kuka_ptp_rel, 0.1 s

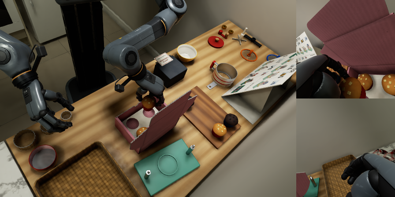R joints 48 88 -63 118 37 -27 117, 637 -225 238, 29 64 -71, 91 -41 0, 40, tips 17 19 124, 26 75 125, 6 75 125, -13 40 67. L joints 67 25 -66 84 39 -113 118, 627 65 158, -4 4 -100, -54 -84 -2, 32, tips 17 -12 124, 26 -77 125, 6 -43 69, -13 -41 61. Torso joints 727. Base. Camera 987 -207 819, -46 33 -82, 42 90 13

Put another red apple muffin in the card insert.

R: PTP_REL {A1 0.05, A2 0.01, A3 -0.01, A4 0.02, A5 0.06, A6 -0.03, A7 -0.03}
R: GRIP(39.8)
L: PTP_REL {A1 1.35, A2 -4.26, A3 -0.59, A4 -5.87, A5 1.28, A6 -0.47, A7 3.39}
L: GRIP(17.4)
